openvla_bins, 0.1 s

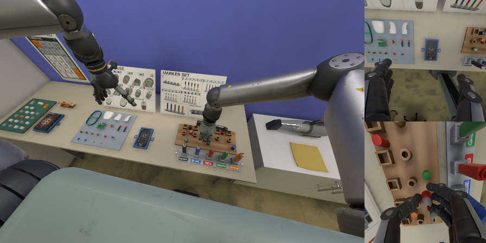R 130 85 705, 1 58 82, -24 79 -56, 18, tips 0 -15 144, 23 11 145, 0 20 147, -23 11 145. L -286 -92 536, 0 58 81, 98 17 -12, 126, tips 0 76 145, 23 -74 147, 0 -74 147, -23 -74 147. Base. Camera 710, 0 -58 -81

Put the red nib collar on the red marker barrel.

131 131 112 127 127 126 7 128 128 128 128 128 128 128 128 128 128 128 128 128 128 128 128 128 128 255 128 128 128 128 128 128 128 128 128 128 128 128 128 128 128
